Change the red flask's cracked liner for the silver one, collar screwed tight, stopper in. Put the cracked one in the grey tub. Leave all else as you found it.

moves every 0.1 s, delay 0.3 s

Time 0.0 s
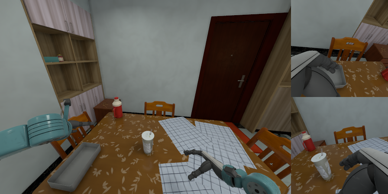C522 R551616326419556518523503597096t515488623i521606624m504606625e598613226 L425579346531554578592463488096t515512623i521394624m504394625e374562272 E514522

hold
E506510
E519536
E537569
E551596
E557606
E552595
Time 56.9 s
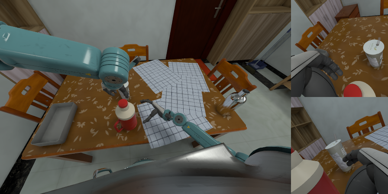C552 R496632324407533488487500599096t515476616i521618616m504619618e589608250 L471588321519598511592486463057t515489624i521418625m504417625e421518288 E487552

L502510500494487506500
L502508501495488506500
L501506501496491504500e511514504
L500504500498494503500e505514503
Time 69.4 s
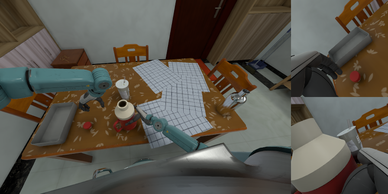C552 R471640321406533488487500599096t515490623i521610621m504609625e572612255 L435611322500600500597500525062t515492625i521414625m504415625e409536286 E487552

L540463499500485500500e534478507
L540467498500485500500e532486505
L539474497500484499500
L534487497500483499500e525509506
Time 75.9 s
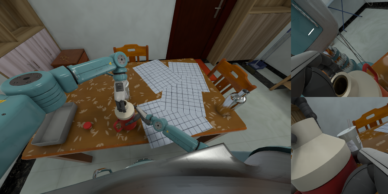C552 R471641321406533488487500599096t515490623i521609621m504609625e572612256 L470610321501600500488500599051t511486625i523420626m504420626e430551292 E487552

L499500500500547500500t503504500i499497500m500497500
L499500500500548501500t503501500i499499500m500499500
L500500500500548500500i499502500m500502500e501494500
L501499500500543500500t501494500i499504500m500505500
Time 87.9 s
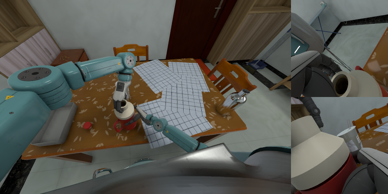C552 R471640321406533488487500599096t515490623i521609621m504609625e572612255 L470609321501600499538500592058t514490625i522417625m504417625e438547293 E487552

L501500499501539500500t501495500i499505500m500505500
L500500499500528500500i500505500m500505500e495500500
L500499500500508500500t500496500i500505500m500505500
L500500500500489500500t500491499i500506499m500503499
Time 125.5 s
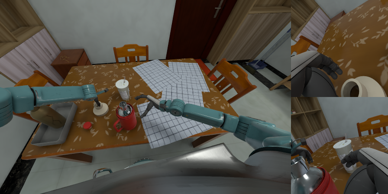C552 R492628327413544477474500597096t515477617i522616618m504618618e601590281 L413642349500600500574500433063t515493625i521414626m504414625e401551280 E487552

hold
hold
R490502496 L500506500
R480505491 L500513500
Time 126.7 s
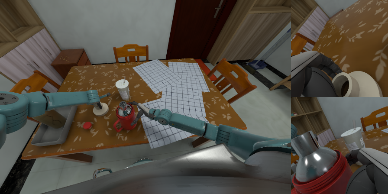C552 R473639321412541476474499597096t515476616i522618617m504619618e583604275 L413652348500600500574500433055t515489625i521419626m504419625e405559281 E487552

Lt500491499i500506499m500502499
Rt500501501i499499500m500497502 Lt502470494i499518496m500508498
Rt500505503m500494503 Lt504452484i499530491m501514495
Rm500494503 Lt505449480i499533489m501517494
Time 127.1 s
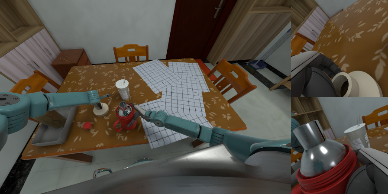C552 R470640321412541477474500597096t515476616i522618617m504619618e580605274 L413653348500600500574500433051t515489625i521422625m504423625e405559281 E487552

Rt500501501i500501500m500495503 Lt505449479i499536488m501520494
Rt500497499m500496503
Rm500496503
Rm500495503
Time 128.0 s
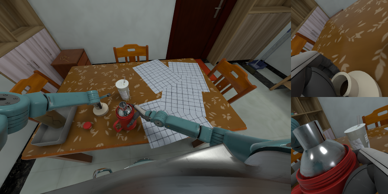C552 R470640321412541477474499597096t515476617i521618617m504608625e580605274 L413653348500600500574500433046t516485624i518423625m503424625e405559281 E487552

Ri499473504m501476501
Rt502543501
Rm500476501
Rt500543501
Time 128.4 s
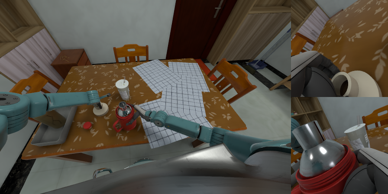C552 R470640321412541477474499597096t515490621i521607621m504607624e580605274 L413653349500600500574500433046t516485624i518423625m503424625e405559281 E487552

Lt503449479
hold
L500495500500499500500
L500485500500495500500
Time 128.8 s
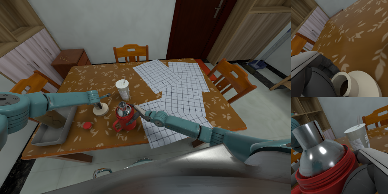C552 R470640321412541477474499597096t515490622i521607621m504607625e580605274 L413653349500600500574500433046t516485624i518423625m503424625e405559281 E487552

L500472500500491500500
R500500500t499541500i500472505m501473501 L501461500500487500500
L503453499500483500500
L505448498500481500500
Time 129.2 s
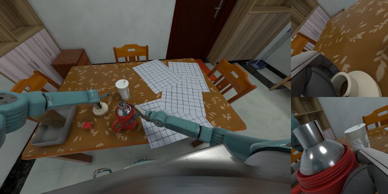C552 R470640320412541477474499597096t516491623i521609620m504609624e580605274 L413648348500600500577500436046t515485624i518423625m503424625e404555281 E487552

L508447497499481500500
L511447496499482500500
Rt498540499m500471501 L516448494500482500500
L521450492500482500500
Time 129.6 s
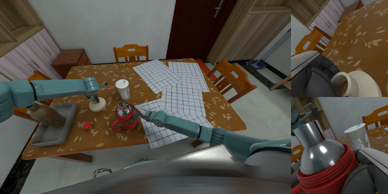C552 R470640320412541477474499597096t516491623i521610620m504609624e580605274 L414628348500600501590501457046t515485624i518423625m503424625e403544282 E487552

L526453490499482500500t503450479
L532457489499483500500
L536460487499484500500e524477509
L538464485500484500500e527473508
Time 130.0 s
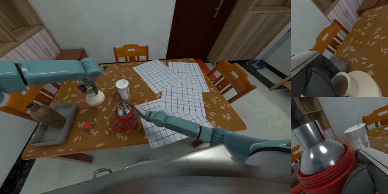C552 R470640320412541477474499597096t515492623i521610620m504610624e580605274 L422607345500600501598500482046t515485624i518423625m503424625e407534285 E487552

Rt498538499i500469505m500470501e499500500 L541468482500483500500e531474507
L544473479499482500500e536473506
L545479477499481500500e538476505
L546485475499481500500e537479502
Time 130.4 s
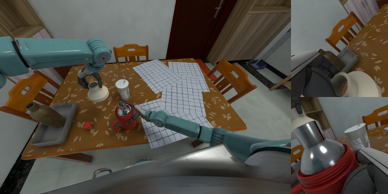C552 R470640320412541477474499597096t515492623i521610620m504610624e580605274 L436591339500600501600500505046t513485624i518423625m503424625e417524288 E487552

L546492474500482499500
L544499475500482499500e525510507
Rt498537500m500469501 L537507479499485500500e516522507
L525517485499490500500e510527508
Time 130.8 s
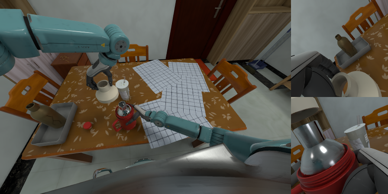C552 R470640320412541477474499597096t515492623i521610620m504610624e580605274 L455583329500600500595500532046t513485624i518423625m503424625e432516289 E487552

L514523492500495500500e505528506
L505527497500498499500e500528505
L501529500e498527503
L500530500e499525502
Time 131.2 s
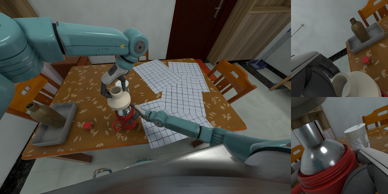C552 R470640320412541477474499597096t515492623i521610620m504610624e580605274 L469586321499600500587500549046t513485624i518423625m503424625e437526292 E487552

L500527500500500500500e500522501
L500523500e499522500
L500515500e500517500
L500507500
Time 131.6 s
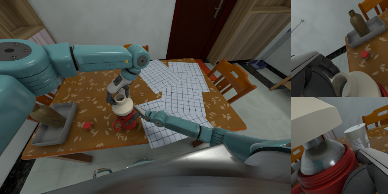C552 R470640320412541477474500597096t515492623i521610620m504610624e580605274 L470599321500600500587500550046t513485624i518423625m503424625e437537293 E487552

Rt499536500i499468505m500468501
hold
hold
L500501499
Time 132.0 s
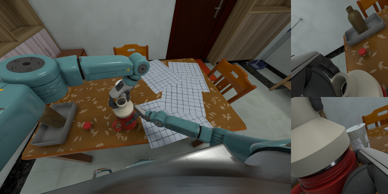C552 R470640320412541477474500597096t514492623i521610620m504610624e580605274 L470604321500600500587500550046t513485624i518423625m503424625e437541293 E487552

L500501498
L501502498
L501504498
Rm500467501 L501506498
L500508499
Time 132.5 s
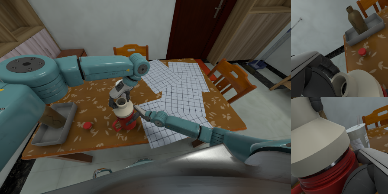C552 R470640320412541477474499597096t514492623i521610620m504610624e580605274 L470604321500600501587500550046t513485624i518423625m503424625e436541293 E487552

L500509500
L500509500
L501507499
L501506498
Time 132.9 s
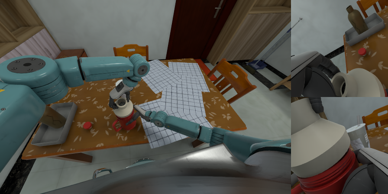C552 R470640320412541477474499597096t514492623i521610620m504610624e580605274 L469606321500600501587500550046t513485624i518423625m503424625e437542293 E487552

L501505499
hold
hold
hold
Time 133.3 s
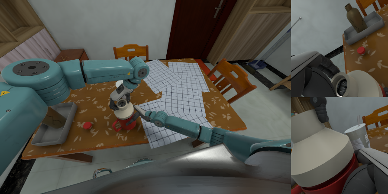C552 R470640320412541477474499597096t514492623i521610620m504610624e580605274 L469608321500600501587500550046t513485624i518423625m503424625e437544293 E487552

L500502499t502470493i502521496m501511497
L499502500499501500500t500497500i500502500m500501500
Rt500537500i500467505 L499502501499508500500t500501500i499499500m500499500e499504500
L500502500500518500500t499501500i498498500m500498500e496505500
L500501499500532500500
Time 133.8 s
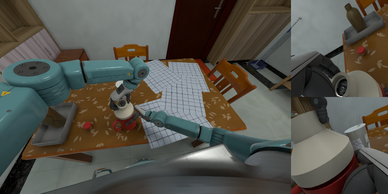C552 R470640320412541477474499597096t514492623i521610620m504610624e580605274 L469609321500600500587500550048t514486624i520423625m503424625e437544293 E487552

L500500500500545500500t501490500i503503500m501502500
L500499500500551500500t502478497i503512499m501507499
L500500500500552500500t504464491i502522496m501512497
L499500500500552499500t503456485i500529492m501515495
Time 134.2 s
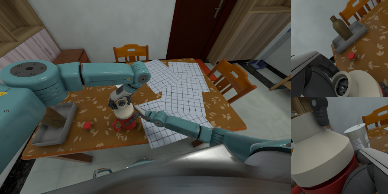C552 R470640320412541477474499597096t515492623i521610620m504610624e580605274 L469609321500600500600500509051t514488624i518420625m503422625e433542293 E487552

L499500500500552500500t502462489i499525494m501513496
R500500500500500500500 L500500500500552500500t501468492i499521496m501511497
L500500500500552500500t501474494i500517497m501508498
L500500500500552500500t500480496i500512498m501506499
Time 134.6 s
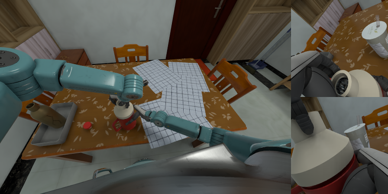C552 R470640321412541477474500597096t515492623i521610620m504610624e580605274 L469609321500600500578500437046t516484625i521421625m503423625e423535291 E487552

L500500500499552500500t500485497i500509499m501504499
L500500500499552500500t499489498i500507499m501503499
L500500500500550499500t499493499i500505499m501503499
L501500499500542499500t500497500i500502500m500501500
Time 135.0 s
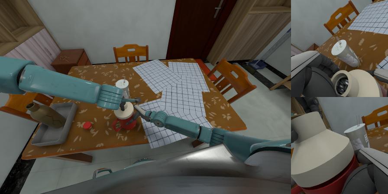C552 R470640321412541477475499597096t515492623i521610620m504610624e580605274 L469609321500600500513500401047t516484625i521420625m504423625e407529284 E487552

R500500500 L501499500500529499500t500500501i500500501m499500500
L501499500500509500500t500501500i500499500m500499500
L501500499500489500500t500501500i500499500m500498500
L501500499499469500500t500502500i500498500m500498500e511509510
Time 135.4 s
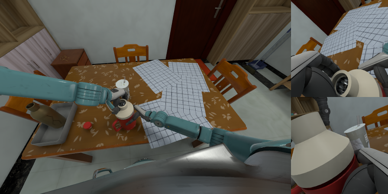C552 R470640320412541477475499597096t515492623i521610620m504610624e580605274 L469609321500600500455500411050t516485625i521419626m503422625e398525278 E487552

L500500500499455500500t500505500i500496500m500496500
L500500500500449500500i500496500
L501500500501448500500t499502500i500498500m501498500
L500500500501447501500t500499500i500501500m501500500e541512520
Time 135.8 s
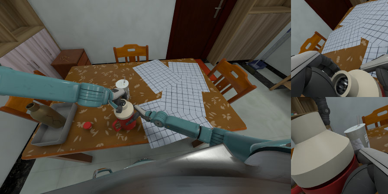C552 R470640320412541477474499597096t515492623i521610620m504610624e580605274 L469609321501600499491499400055t516488625i521417626m503419625e402528282 E487552

L500500500500447501500i500503500
L500500500500447501500
L500501500500449501500t500498500m500503500
L501501500500458501500t500496500i500505500m500505500e528512507
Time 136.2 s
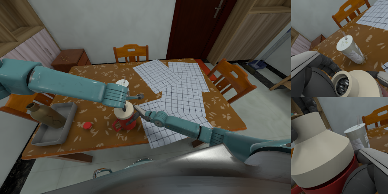C552 R470641321412541477474499597096t515492623i521610620m504610624e580605274 L469609321501600500562499422058t515489625i521416626m504417625e418534289 E487552

L501500500500471500500m500505500e519499504
L500500500500492500500t500496500i500505500m500505500
L499500500500512500500t501492499i500505499m500503499
Ri499466505m500468501 L499500500500532500500t503471494i500518497m500509498
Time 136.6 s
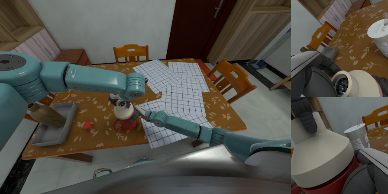C552 R470640320412541477474499597096t515492623i522610620m504610624e580605274 L469609321500600500596500471052t515487625i521420626m504421626e429538292 E487552

L500500500500546500500t504454484i499529492m500514495
L500500500500553500500t503454483i499530491m500515495e466486490
L500500500500555500500t502458486i499529492m501515496
L500499500500555499500t501465490i500525495m501513497
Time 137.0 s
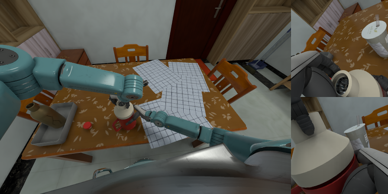C552 R470640321412541477475499597096t515492623i521610620m504609625e580605274 L469609321500600500578500437046t517484624i521421625m504423625e423533291 E487552

L500500500500553500500t500476494i500517497m501509498
L500500500500543500500t500491499i500506500m500503500
L501499500500531500500t500500499i499500500m499500500
L501499500500517499500t500501500i500499500m500499500
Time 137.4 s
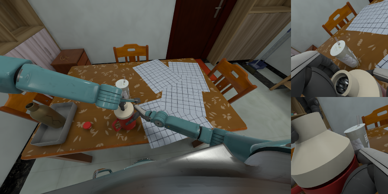C552 R470640320412541477475499597096t515492623i521610620m504610625e580605273 L469609321500600500510500401046t517484625i520421625m503424625e407528284 E487552

Lt500501500i500498500m500498500
Lt500501500i500498500m500498499
Lt500504500i500496500m500496500
Lt499504500i501497500m501495500
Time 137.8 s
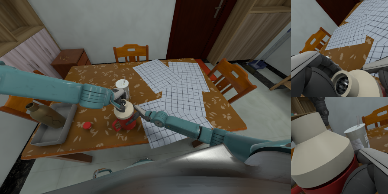C552 R470640320412541477474499597096t515492623i521610620m504610624e580605273 L469609321501600500481500402051t517487624i520419625m503422625e401526280 E487552

L500500500500496500500t498502500i501499500m501497500
L500500500500488500500i501502500m501499500
L500501500499475500500t499499500
L500501500499460501500e529507517
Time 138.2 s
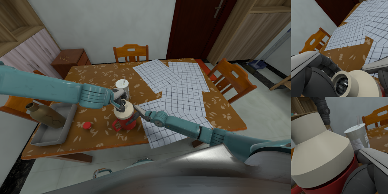C552 R470640320412541477474499597096t515492623i521610620m504610625e580605274 L469609321501600500483500401058t516490624i521416626m503417625e401526281 E487552

L500500501500450501500
L501500500501446501500
L500501499500445500500
L500500500500445500500
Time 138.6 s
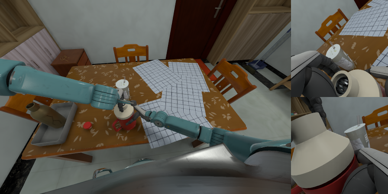C552 R470641321412541477474499597096t515492623i521610620m504610625e580605274 L469610322501600500534499406056t515489624i521418626m504417625e412531287 E487552

L500500500500452501500t500495500i500505500m500505500e532514509
L501500499500463501500e526503506
L500500500500481500500i500505500m500505500e515494503
L500500500500501500500t500492499i500506499
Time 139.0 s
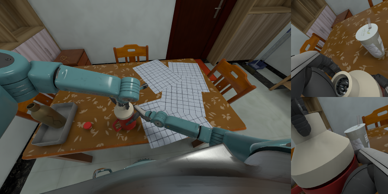C552 R470641321412541477474499597096t515492623i521610620m504610625e580605274 L469610321501600500590499457055t515488624i521419626m504418625e426538292 E487552

L500500500500522500500t502472494i499518497m500508498
L500500501500541500500t504455485i499530492m501514496e478491495
L499500501500551500500t504454483i499532491m501515495
L499500500500554500500t503457485m501515496
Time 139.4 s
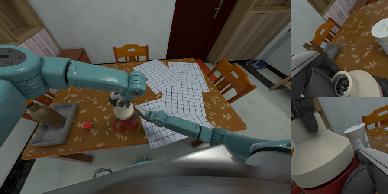C552 R470640320412541477474499597096t515492623i521610620m504610625e580605274 L469610321500600500592500460049t516485624i521421625m504422625e428535292 E487552

L500500500500555500500t503463489i499527494m501513497
L500500500500555500500t502469492i499523495m501511498
L500500500500548499500t501484497i500512498m500506499
L500500500500537499500t500499500i501500500m500500499
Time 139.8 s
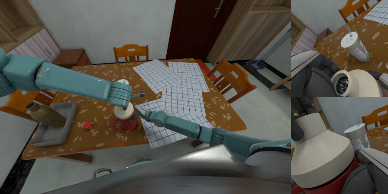C552 R470640321412541477475499597096t515492623i521610620m504609625e580605274 L469610321500600500538500408047t516484624i521421625m504423625e414529288 E487552

L501500500500520500500t500501500i500499500m500499500
L501500499500499500500t500501500i500499500m500498500
L501500500500478500500t500501500i500498500m500498500
L501500500500460500500t500501500i500498500m500497500e529508517
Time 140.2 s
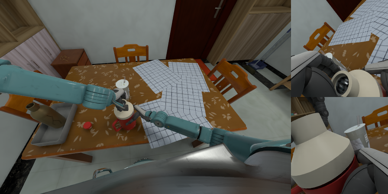C552 R470640320412541477475499597096t515492623i521610620m504610625e580605274 L469610321500600500486500401051t516486624i521419625m503421625e403526281 E487552

L500500500500449500500t500505500i500496500m500496500
L500500500500445500500t499504500i500498500m501498500
L500500500500445500500t499502500i500501500
L500500500500445501500t500499500
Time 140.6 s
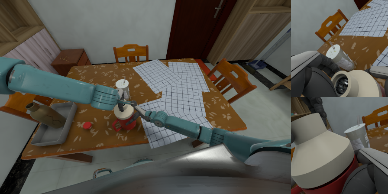C552 R470640320412541477474499597096t515492623i521610620m504610625e580605274 L469609321501600500534499406055t516488624i521417625m503418625e412529287 E487552

L500500500500452501500t500494500i500505500m500505500
L501500499500463501500i500505500e524510505
L500500499500481500500i500505500m500505500e513499502
L500500500500501500500t500499500i500501500m500499500
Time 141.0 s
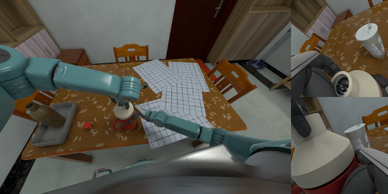C552 R470640320412541477474499597096t515492623i521610620m504610625e580605273 L469609321501600500590500457056t515489624i521418625m504418625e426536292 E487552

L499500501500522500500t502480497i499512498m500506499
L499500501500540500500t504461489i499525494m500512497
L499500500500551500500t505450481i499533490m500517495
L500500500500555500500t503456484i499530492m500514496
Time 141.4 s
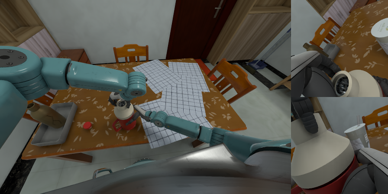C552 R470640320412541477474499597096t515492623i521610620m504610625e580605274 L469610321500600500592500460050t515486624i521421625m504421625e428535292 E487552

L500500500500555500500t502460487i499528493m501515496
L500500500500555500500t501467490i500524495m501512497
L500500500500548499500t500483497i500512499m501506499
L500500500500537499500t500499500i501500500m499500500
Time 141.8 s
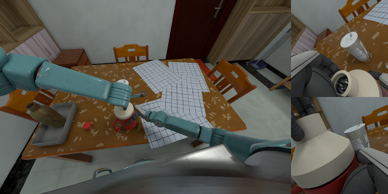C552 R470640321412541477475499597096t516492623i521610620m504609625e580605274 L469610321500600500538500408046t516483624i520421625m503423625e414528288 E487552

L500500500500524500500t500501500i500499500m500499500
L501500500500511500500t500501500i500499500m500498500
Lt500501500i500498500m500498500
Lt500502500i500498500m500497500
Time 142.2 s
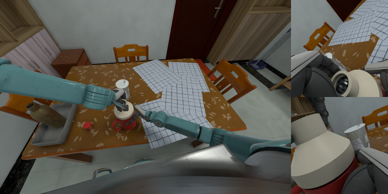C552 R470640320412541477474499597096t515492623i521610620m504609625e580605274 L469610321500600500484500401050t517486625i521419625m503422625e403525281 E487552

Lt499505500i500496500m500496500
L500500500500499500500t499503500i500498500m501497500
L500500500500492500500i500501500m501499500e507499504
L500500500500483500500t499499500
L500500500500467500500
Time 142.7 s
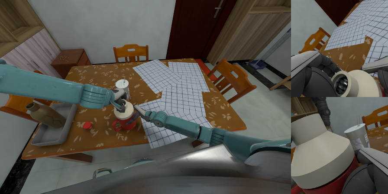C552 R470640320412541477474499597096t515492623i521610620m504609625e580605274 L469610321500600500481500402057t516489625i521416625m503418625e402525281 E487552

L500500500500453500500
L500500500500447500500
L500500500500446501500e541515517
L500500500500445501500
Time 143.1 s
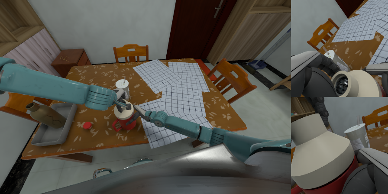C552 R470640320412541477474499597096t515492623i521610620m504609625e580605274 L469610321501600500516500401056t515489625i521418625m504417625e411528286 E487552

L500500500500447501500t500498500i500503500m500503500
L500500500500457500500t500496500i500505500m500505500
L500501500500471500500t500496500i500505500m500505500
L500501500500492500500t500499500i500501500m500500499
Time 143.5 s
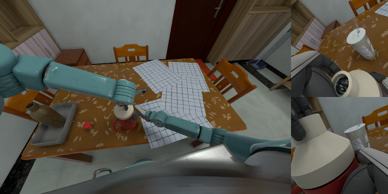C552 R470640320412541477474499597096t515492623i521610620m504609625e580605274 L469609321501600500582500442056t515489625i521418625m504417625e426535292 E487552

L500500500500512500500t502480497i500512498m500505499
L500500500500532500500t504461489i499524494m500511497
L500500500500546500500t505449480i499534490m500517496
L500500500500553500500t503454483i499532491m501514496
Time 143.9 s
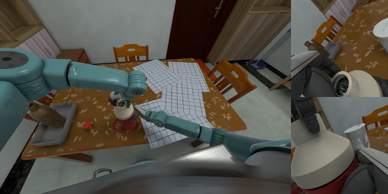C552 R470640320412541477474499597096t515492623i521610620m504610625e580605274 L469609321500600500595500469052t515487625i521420625m504421625e428536292 E487552

L500500500500555500500t502457485i500531492m501515496
L500500500500555500500t501464489i500526494m501513497
L500500500500553500500t501475494i499518497m501509498e463484481
L500500500500543500500t500491499i498506500m500503500
